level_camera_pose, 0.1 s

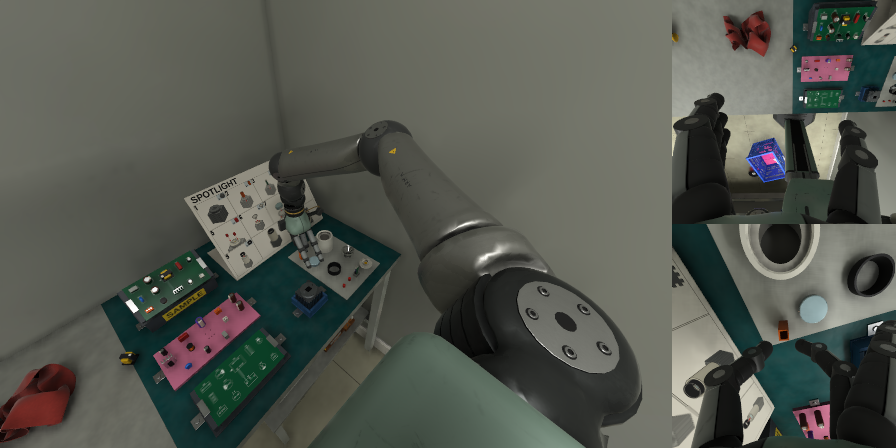R -123 610 590, 0 100 -1, 59 -1 -81, 26, tips 0 -22 145, 23 101 131, 0 21 147, -23 101 131. L -480 176 158, 0 100 0, 72 0 69, 126, tips 0 76 145, 23 -74 147, 0 -74 147, -23 -74 147. Base. Head -44 41. Camera 679, 0 65 76, 100 0 0
R469653397500600499559499419026t500500500i500500500m500500500r500500500 L380544290500600500572500569126t500500500i500500500m500500500r500500500 B500500500 E500500

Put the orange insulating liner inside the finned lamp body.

R470654398500600499559499419026t500500499i500502498r500502498
